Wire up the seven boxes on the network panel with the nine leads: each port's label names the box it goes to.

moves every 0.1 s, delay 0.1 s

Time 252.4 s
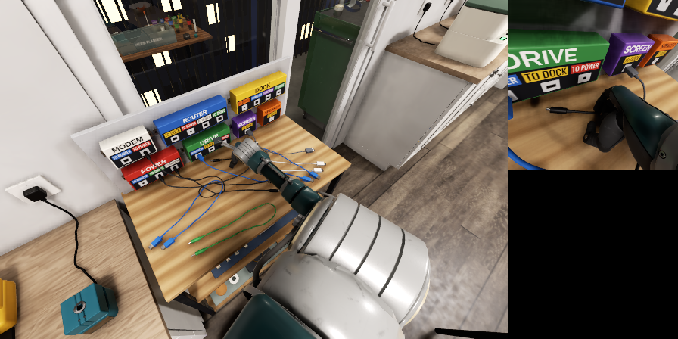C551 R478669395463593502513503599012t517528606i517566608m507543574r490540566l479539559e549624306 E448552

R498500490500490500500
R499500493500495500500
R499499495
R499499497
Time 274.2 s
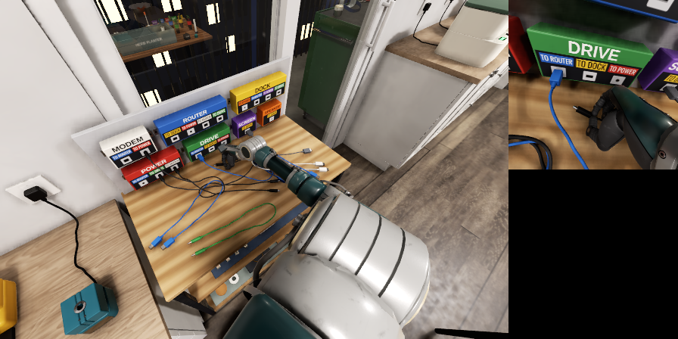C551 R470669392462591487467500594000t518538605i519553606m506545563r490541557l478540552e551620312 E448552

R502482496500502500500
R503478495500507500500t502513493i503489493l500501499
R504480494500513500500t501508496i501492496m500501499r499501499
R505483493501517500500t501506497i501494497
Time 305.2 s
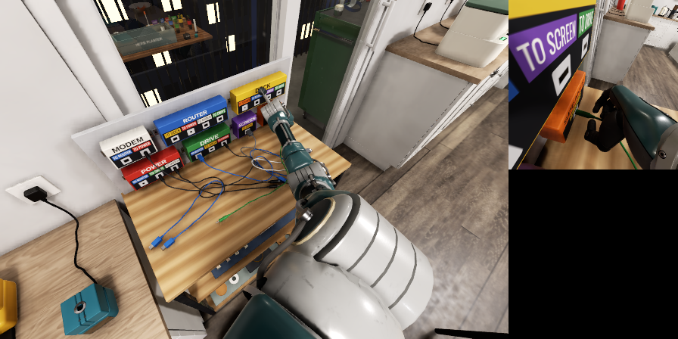C551 R528655439478590537586500552010t518530607i518564607m506544571r490541562l479539559e536612325 E448552

Rr500500502
Rr500500502
R500498498t500501500
Rr500499501
R500497498r500499501
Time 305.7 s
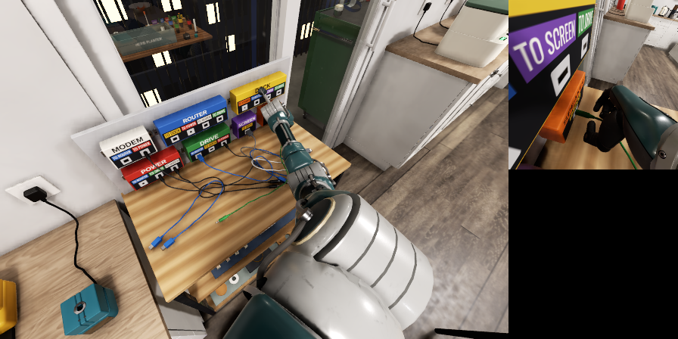C551 R528655439477590537586500552010t517529607i517565608m506544575r490541565l479539559e536612325 E448552

R501493497
R503488496
R508483490
R515480480e523506489
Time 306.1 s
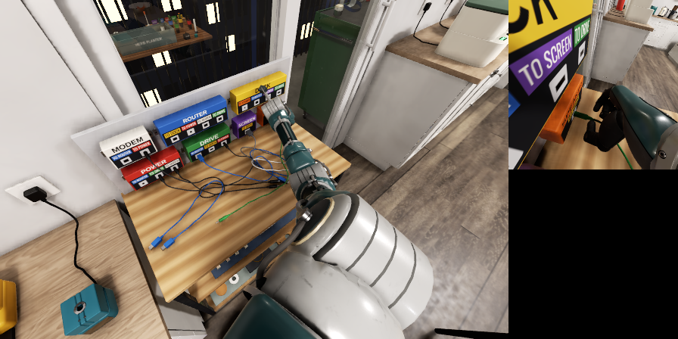C551 R529651438478590537586500552010t517530607i517565608m506544575r490540566l479539559e537613325 E448552

R520482473499500499500e528508483
R522487470e526508481
R519493474500500500500e521507481
R514497481e515505486
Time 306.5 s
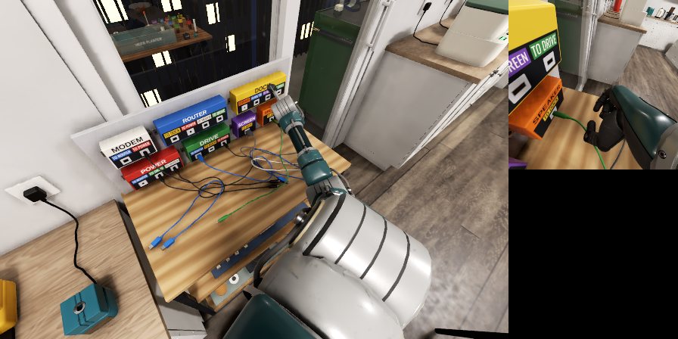C551 R538645426478590537586499551010t517530607i517565608m506544575r490540566l479539559e549617315 E448552

R508499488
R503499494
hold
hold
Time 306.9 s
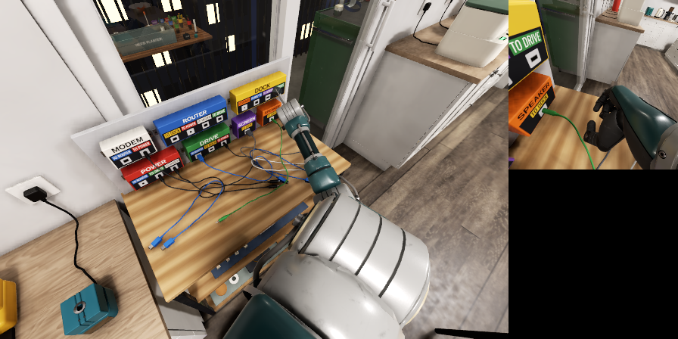C551 R540645423478590537586500552010t517530607i517565608m506544575r490540566l479539559e552618313 E448552

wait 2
R498499498 B500499499
R496499497 B500497499
R495499496 B500496498
R494499496 B500495497
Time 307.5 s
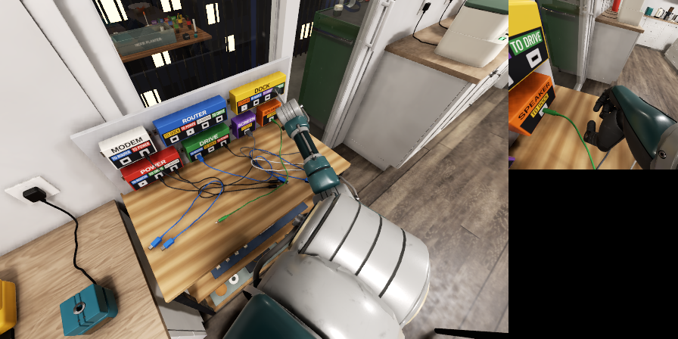C551 R539645423478590537586500551010t517530607i517565608m506544575r490540566l479539559e552619313 E448552

R492499495500499500500 B500495497
R491499494 B499494497
R490499494 B499493496
R489499493500499500500 B499492495
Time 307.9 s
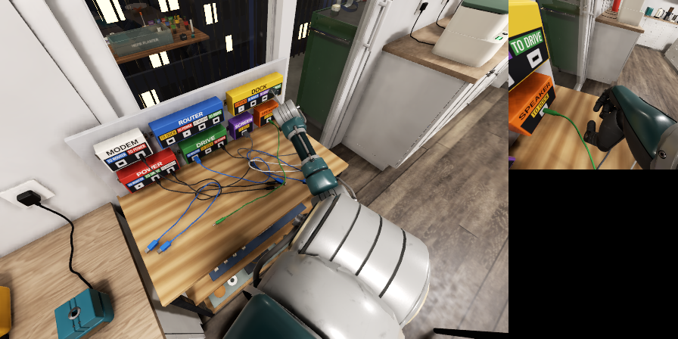C551 R536645421478590537585500552010t517530607i517565608m506544575r490540566l479539559e551620312 E448552

R488499493 B500491495
R487499492500499500500 B500490495
R485499492 B500489495
R484499491500498500500 B499488494
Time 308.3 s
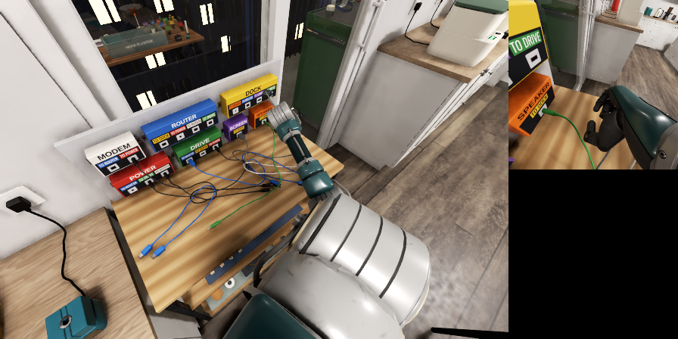C551 R530645419478590536585499553010t517530607i517565608m506544575r490540566l479539559e549621311 E448552

R483499490 B499488493
R483499490500499500500e497503498 B499488493
R482499489500498500500e497503498 B499487493
R481499489e495503498 B499486493
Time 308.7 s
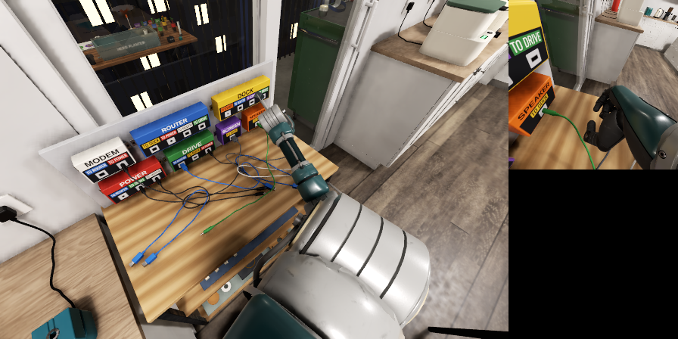C551 R522645415477590536583499555010t517530607i517565608m506544575r490540566l479539559e547623310 E448552

R480500489500498501500 B500485492
R479499488 B500485492
R479499487500498500500 B499484492
R479499487 B499484492
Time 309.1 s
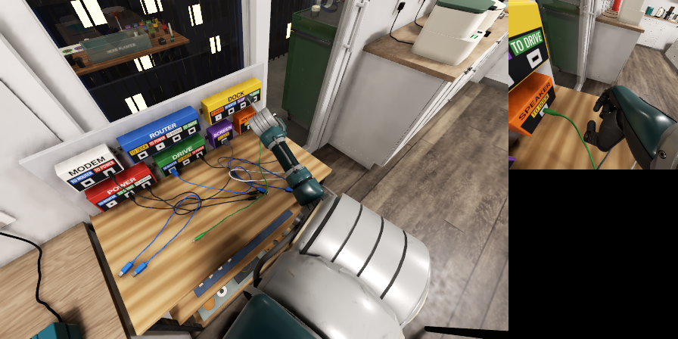C551 R513645411475590535582500557010t517530607i517565608m506544575r490540566l479539559e544625308 E448552

R479499486500498500500 B499484491
R478499486 B499484491
R477499486500498500500 B499483491
R478499486500498500500e494502498 B499483491
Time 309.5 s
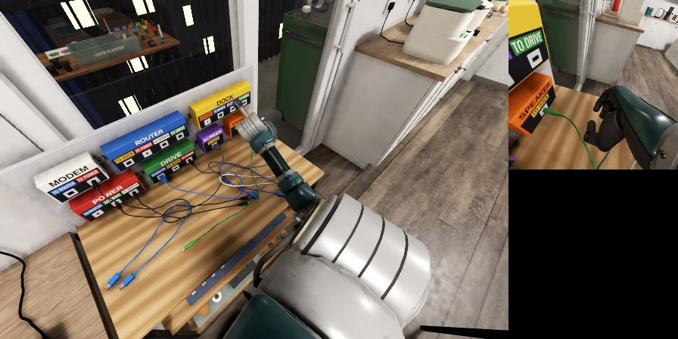C551 R504645406475590535581500559010t517530607i517565608m506544575r490540566l479539559e540627307 E448552

R477499485500498500500 B499483490
R478499485500498500500 B499483491
R478499485500498500500 B499483491
R477500485500498500500 B499483491
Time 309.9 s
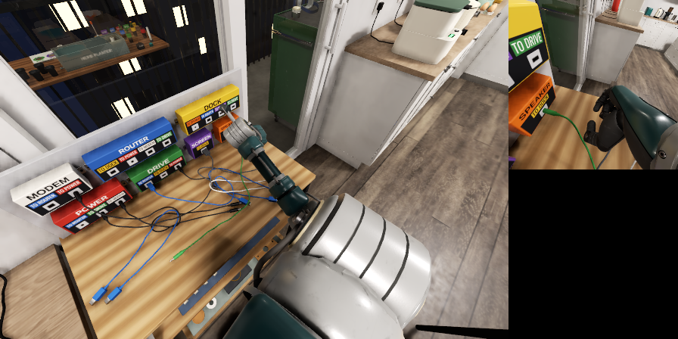C551 R494645400474590534579500562010t517530607i517565608m506544575r490540566l479539559e536628305 E448552

R478499485500498500500 B499483491
R478499485500498501500 B499483491
R479499485500498500500e492502498 B499483491
R480499484500498500500e493502499 B499483491
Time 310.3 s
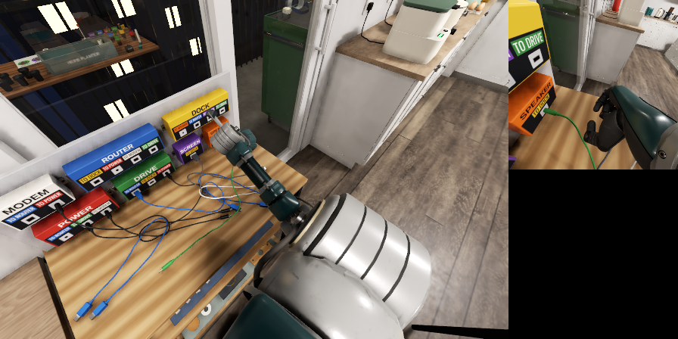C551 R484645394473590533577500564010t517530607i517565608m506544575r490540566l479539559e531630304 E448552

R480499485500498500500 B499484491
R480499485 B499484492
R480499485500498500500 B499485492
R481500486 B499485492
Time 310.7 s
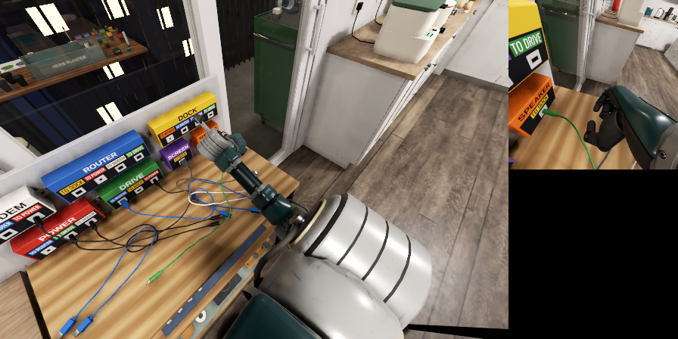C551 R476644389472590533576500565010t517530607i517565608m506544575r490540566l479539559e527631302 E448552

R483499487500499500500 B499486492
R484499486500498500500 B500486493
R484499487 B500487493
R484499488 B499488493
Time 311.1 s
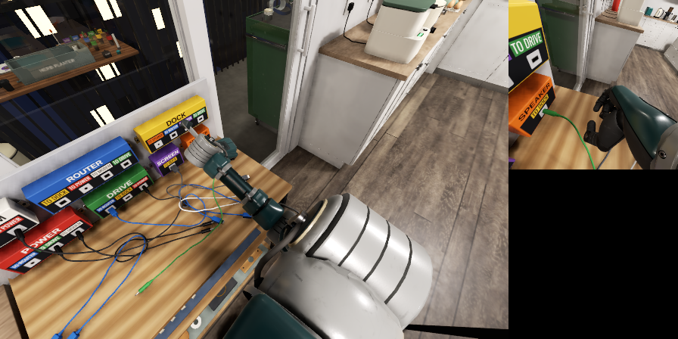C551 R468644383471590532574500567010t517530607i517565608m506544575r490540566l479539559e523632300 E448552

R486499488500499500500e495500499 B499489494
R488499488500498500500 B499489494
R488499490 B500490495
R489500491500499501500 B500491495
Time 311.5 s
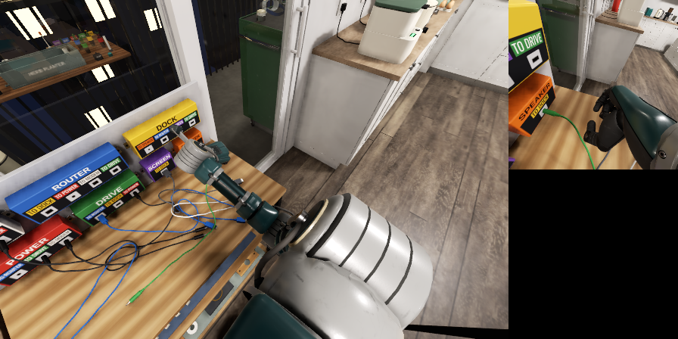C551 R461645378471591531572500569010t517530607i517565608m506544575r490540566l479539559e519632299 E448552

R489499491 B500492496
R491499491500499500500 B499492496
R493499492 B499493496
R494499493 B500494497
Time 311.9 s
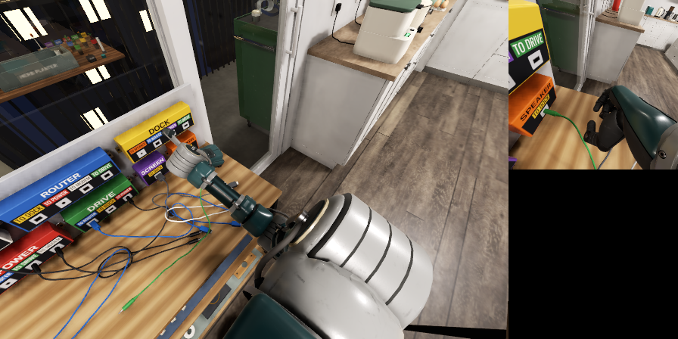C551 R457645375470590531571500570010t517530607i517565608m506544575r490540566l479539559e517633298 E448552

R494499494500499500500 B500495497
R495500495 B500496498
R497500497
R499499497 B500499499
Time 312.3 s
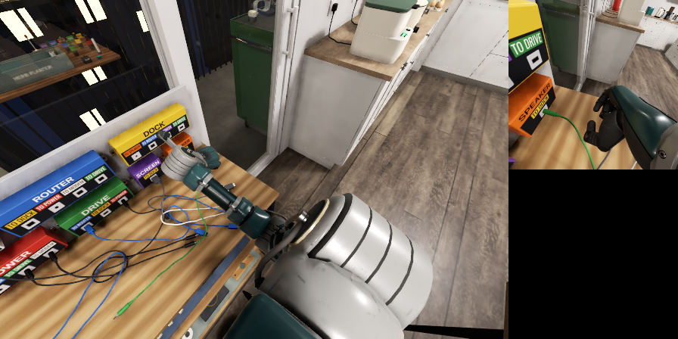C551 R454645373470590530571500571010t517530607i517565608m506544575r490540566l479539559e515633297 E448552

R499499498
hold
hold
hold
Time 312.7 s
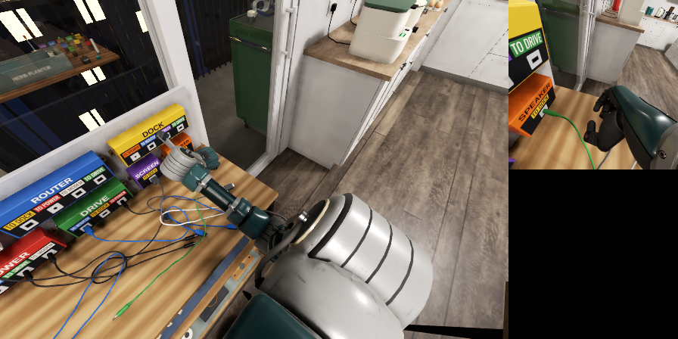C551 R454645373470590530571500571010t517530607i517565608m506544575r490540566l479539559e515633297 E448552

E513501
E539504
E573508
E605511
E627513
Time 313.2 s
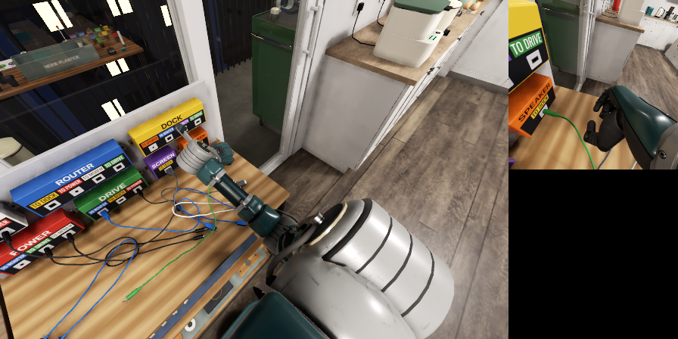C552 R481644379476590535583500556010t517530607i517565608m506544575r490540566l479539559e527632293 E459553

E636514
E629514
E608512
E574508
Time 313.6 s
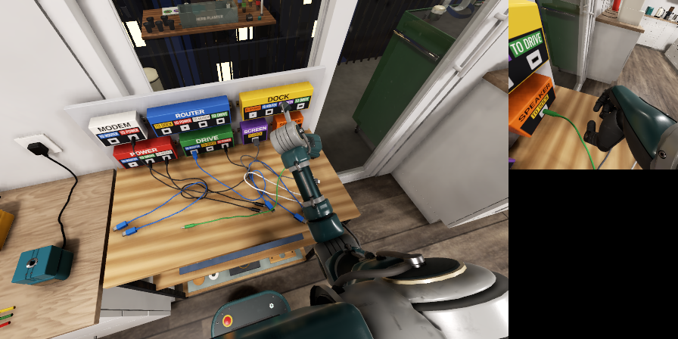C556 R562643367499590543600500503010t517530607i517565608m506544575r490540566l479539559e554631269 E492556

hold
hold
hold
hold
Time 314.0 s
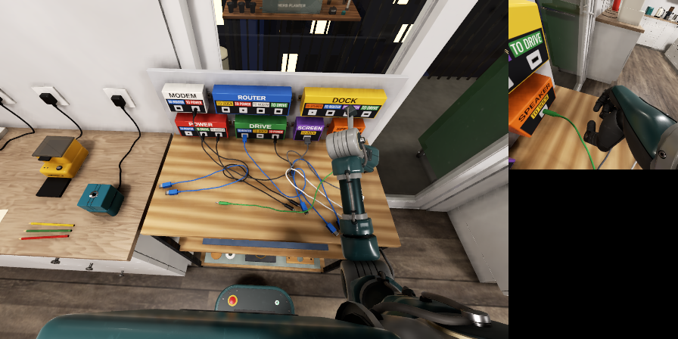C557 R587643352507590542599500484010t517530607i517565608m506544575r490540566l479539559e560631258 E503557

hold
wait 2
R498499493500497500500t500501499i500499500
R498499487500494500500t501504498i501496498m500500498r500500499l500500499
R500500486500490500500t500501499i500499499m500500499r500500501l500499500
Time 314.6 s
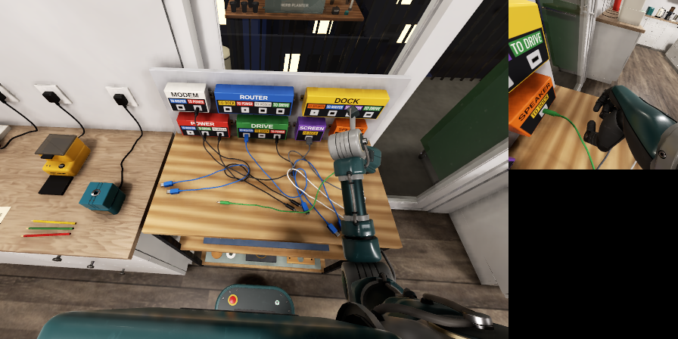C557 R587643351506590542599500485010t517530607i518565608m506544575r490540566l479539559e561631257 E503557

R500500490500486500500t500504499i500496499m500500498r500500499l500500499
R500499492500483500500t500498501i500501501m500500501r500500501l500500501
R500499492500481500500
R500499493500481500500e523495477
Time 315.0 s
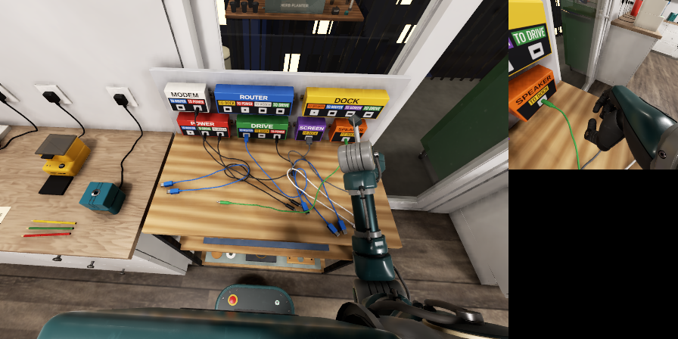C557 R586643346496591542600500508006t518532606i518562607m507544573r490540566l478539559e568632245 E503557

R500499493500481500500e524493478
R500500493500481500500e523492479
R499500494500481500500e523491480
R500499494500481500500
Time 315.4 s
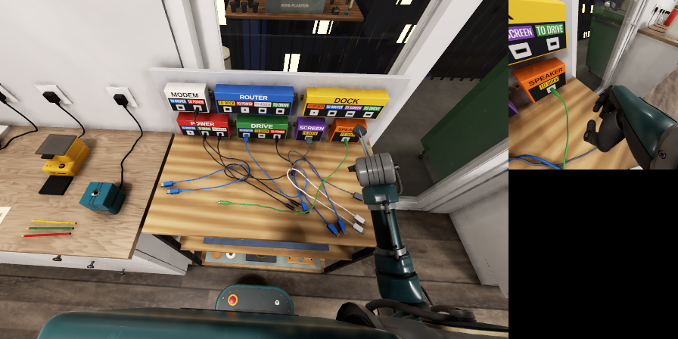C557 R586643344485591539593500536009t518530606i518563607m507544574r490540566l478539560e577628236 E503557

R500499494501481501500
R500499494501481501500
R499499494500481500500
R500500494500482500500
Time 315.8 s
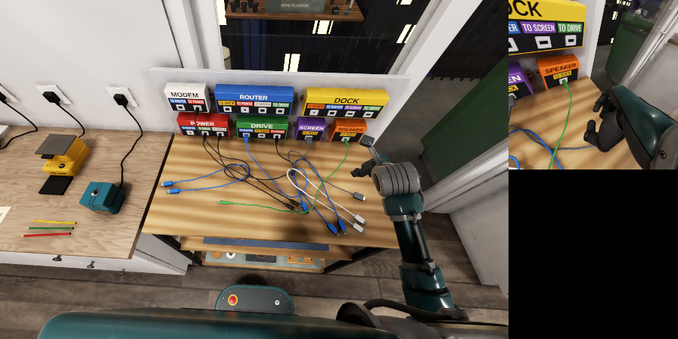C557 R586643341474591533579501562009t518530606i518563607m507544574r490540566l478539560e587623229 E503557

R500500494500482500500
R499499494500481500500
R499499494500481500500
R500500494500481500500e524476494
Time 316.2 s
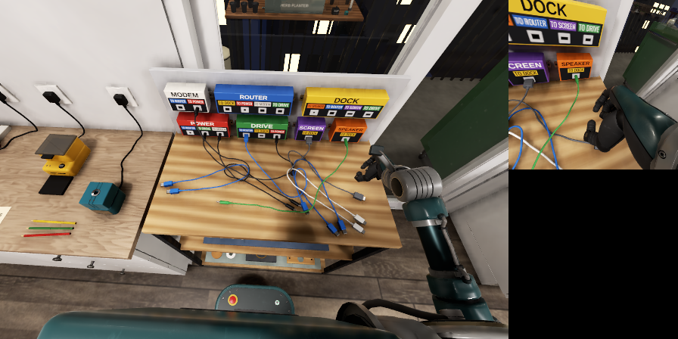C557 R585643339467591525561501579009t518530606i518563607m507544574r490540566l478539560e594617226 E503557

R499500494500481500500
R499500494500481500500
R498500495500481501500
R498499495500481501500
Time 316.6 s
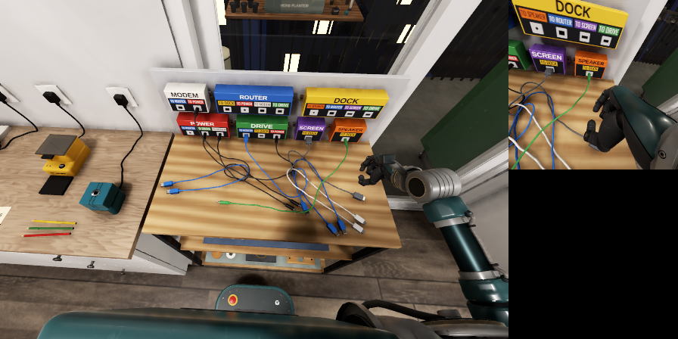C557 R585644336461591513533501594009t518530606i518563607m507544574r490540566l478539560e605605224 E503557

R499499494500481500500
R498500494500481500500
R498500495500481500500
R498499495501481500500
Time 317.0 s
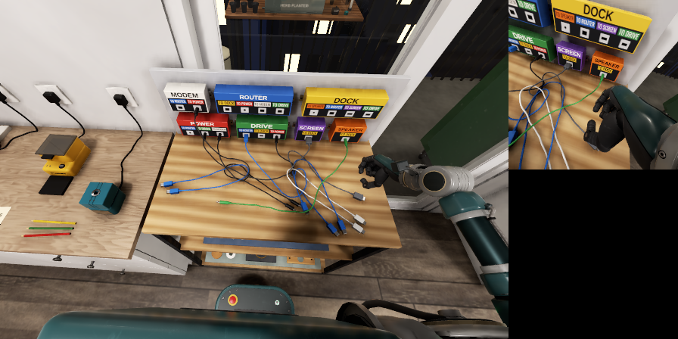C557 R585644334459591502508502600009t518530606i518563607m507544574r490540566l478539560e608600226 E503557

R497500494501481500500
R498500494500481500500
R498500495500481500500
R498500495500481500500
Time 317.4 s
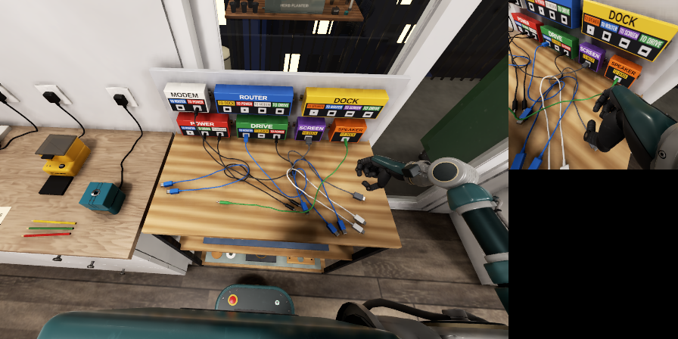C557 R584645331460591490480501598009t518530606i518563607m507544574r490540566l478539560e610599231 E503557

R497501494500481500500
R497500494500481500500
R497500494500481500500
R497501495500481500500
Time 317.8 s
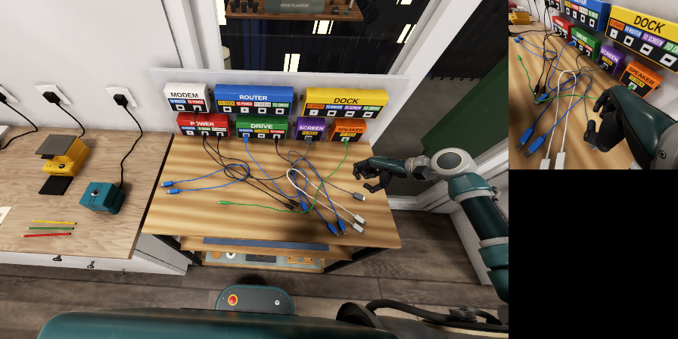C557 R584645329464591479453501588009t518530606i518563607m507544574r490540566l478539560e609600237 E503557

R497501495500481500500
R497501495500481500500
R497501494500482500500
R497501494500482500500
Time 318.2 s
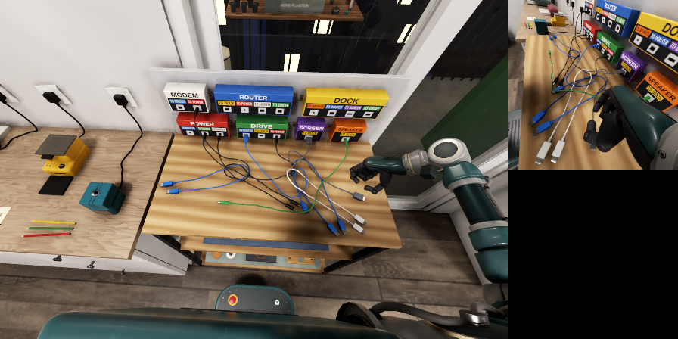C557 R583646326472591469427501569009t518530606i518563607m507544574r490540566l478539560e608600247 E503557

R497502494500481500500
R497502495500481499500
R496503495500481499500
R496503496500481500500
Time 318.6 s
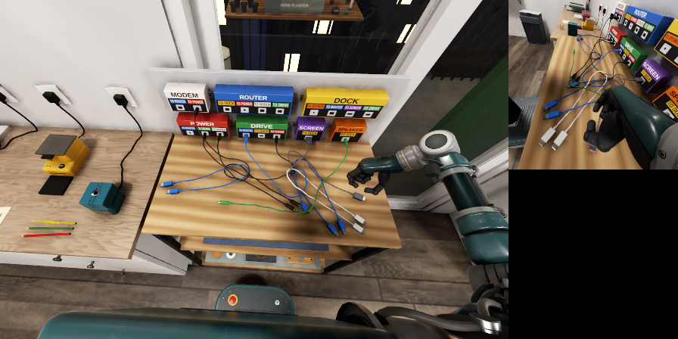C557 R583647324483591462411502545009t518530606i518563607m507544574r490540566l478539560e605601254 E503557

R496504496500481500500
R496504497500481500500
R496504498500481500500e495496520
R496504500500481500500e498490521
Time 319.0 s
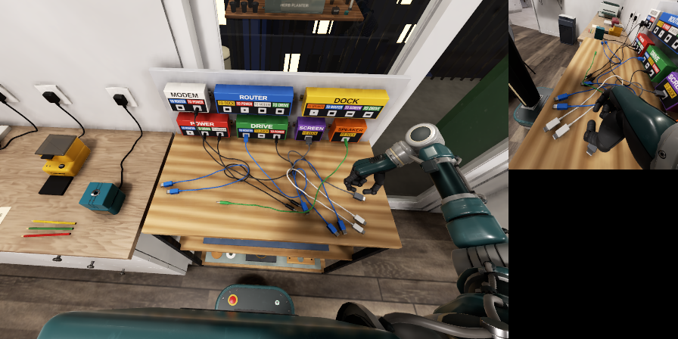C557 R582649322493591459402502522009t518530606i518563607m507544574r490540566l478539560e603601260 E503557

R497504501500482500500e498488521
R497504502500482500500e495490521
R497504502500481500500e494490521
R497504503501481500500e494488521
